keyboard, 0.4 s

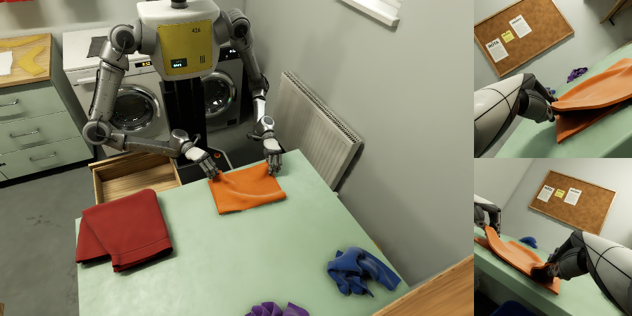R -59 903 701, 57 67 -47, 39 -72 -57, 0, tips 18 45 136, 26 58 137, 5 57 136, -11 52 132. L 199 916 732, 10 75 -65, -19 66 73, 0, tips 19 -52 133, 28 -60 137, 5 -41 130, -11 -51 132. Base. Camera 1748, 3 75 66, 100 -5 0

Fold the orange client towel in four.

R> a7 r12 s13 i2 e3 j3 thumb 1 0 0
